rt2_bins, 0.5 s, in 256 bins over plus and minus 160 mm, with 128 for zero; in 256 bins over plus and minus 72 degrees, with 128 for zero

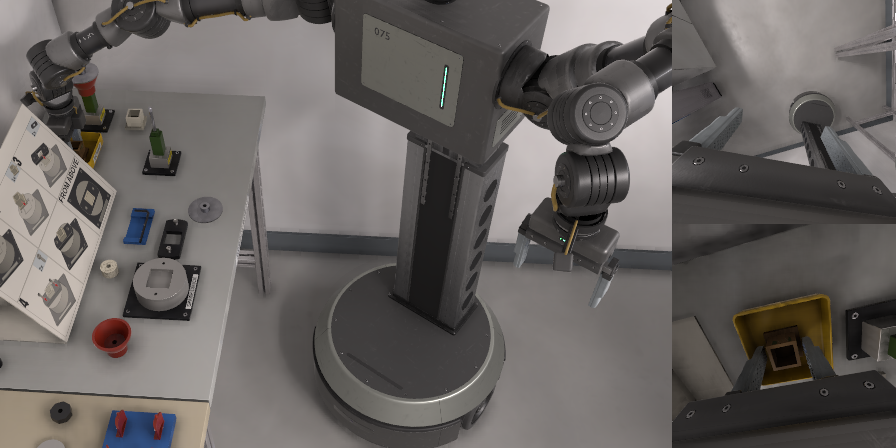R 417 -750 32, 0 0 -100, -84 -55 0, 50. L 416 445 464, 0 0 -100, 0 -100 0, 110. Camera 1184 621 1413, -52 -39 -76, -60 80 0

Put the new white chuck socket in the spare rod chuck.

0 124 136 179 128 128 128 120 128 128 128 128 128 128 0
